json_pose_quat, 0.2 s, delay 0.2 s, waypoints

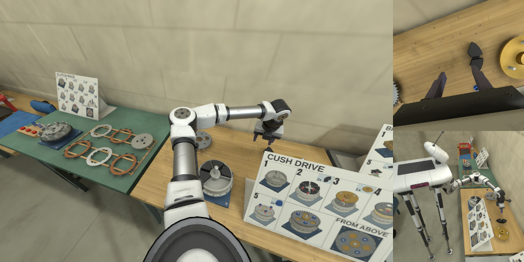R 719 -331 972, 20 -13 -97, -39 -92 4, 60. Base. Camera 253 1 1468, 73 1 -68, 1 -100 0
{"arm": {"position": [0.719, -0.331, 0.972], "rotation": [0.044, 0.973, -0.198, 0.112], "gripper": 0.060}, "base": [0.000, 0.000, 0.000]}

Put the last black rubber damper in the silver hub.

{"arm": {"position": [0.712, -0.379, 0.942], "rotation": [0.010, 0.979, -0.203, 0.024]}}
